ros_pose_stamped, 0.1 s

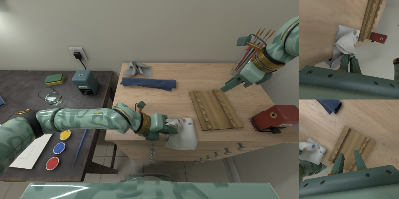R 460 -297 963, 17 19 -97, 71 -71 -1, 30. L 315 -88 866, 0 -82 -57, -1 -57 82, 7. Base. Head 0 55. Camera 173 0 1281, 57 0 -82, 0 -100 0
right_pose: {position: {x: 0.4598, y: -0.2970, z: 0.9627}, orientation: {x: -0.916, y: -0.379, z: -0.117, w: 0.055}}
right_gripper: {position: 0.0300}
left_pose: {position: {x: 0.3154, y: -0.0875, z: 0.8656}, orientation: {x: 0.885, y: -0.004, z: 0.004, w: 0.466}}
left_gripper: {position: 0.0071}
base: {forward: 0.0000, left: 0.0000, turn_left: 0.000}
head: {pan: 0.001, tilt: 0.958}

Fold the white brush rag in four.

right_pose: {position: {x: 0.4598, y: -0.2971, z: 0.9627}, orientation: {x: -0.916, y: -0.379, z: -0.117, w: 0.055}}
left_pose: {position: {x: 0.3128, y: -0.0857, z: 0.8578}, orientation: {x: 0.887, y: -0.004, z: 0.004, w: 0.462}}
left_gripper: {position: 0.0053}
base: {forward: 0.0000, left: -0.0002, turn_left: 0.000}
